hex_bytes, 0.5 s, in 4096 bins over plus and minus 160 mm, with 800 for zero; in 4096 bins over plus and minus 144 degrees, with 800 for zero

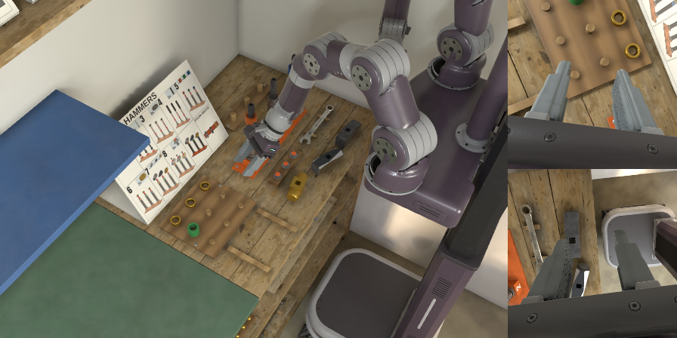R 399 1196 1292, 8 99 14, 89 -1 -46, 46. L -17 1280 1022, -53 81 -25, -44 -1 90, 46. Base. Camera 1452, 1 79 62, 100 -1 0

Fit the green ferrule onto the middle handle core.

7FD8047FD80080080082FBBF682D9C87A80075A83E800800800
